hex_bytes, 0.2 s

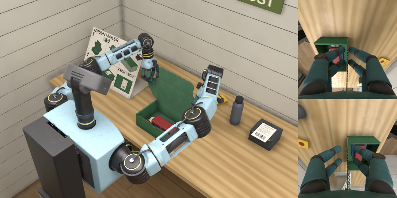R 242 1086 1226, -15 98 15, -68 0 -73, 28, tips 19 -22 131, 19 23 131, -19 22 131, -19 -22 131. L 14 1088 1440, 15 98 -14, 68 0 73, 6, tips 18 10 131, 19 -12 131, -19 -12 131, -19 9 131. Base. Camera 1290, 0 65 76, 100 0 0

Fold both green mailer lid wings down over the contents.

7F8801804800800800D1580081E8008007DC8008007DC800800824800800800800800800800FC38007D58008007DC8008007DC8008007E3802800800800
